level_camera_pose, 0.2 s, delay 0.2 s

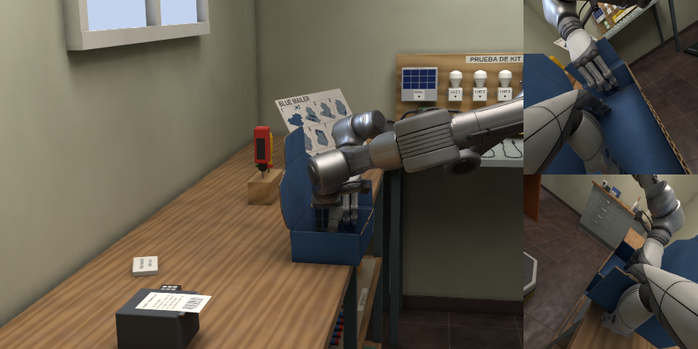R 216 525 1882, 0 100 -1, -23 -1 -97, 28, tips 16 36 132, 25 81 136, 7 79 136, -11 78 132. L 153 550 1753, -1 100 3, -4 3 -100, 104, tips 9 9 133, 25 -112 135, 7 -111 135, -11 -113 132. Base. Camera 566, -1 21 98, 100 3 0
R554631721500600499477499403028t500500500i500500500m500500500r500500500 L538637688499600503496503400104t500500500i500500500m500500500r500500500 B500500500

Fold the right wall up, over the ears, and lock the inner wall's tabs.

R554629719500600499473499404039t499491500i500500499m499501499r500502500 L538640688500600501495501400101t501496500i500500501m500500501
